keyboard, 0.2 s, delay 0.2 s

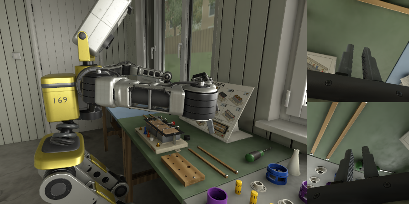R 241 286 697, 26 96 -7, 30 -1 95, 17. L 92 317 1180, 0 100 0, -42 0 91, 17. Base. Camera 398, 0 23 97, 100 1 0

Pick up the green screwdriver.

R> d45 f10 s14 q13 l5
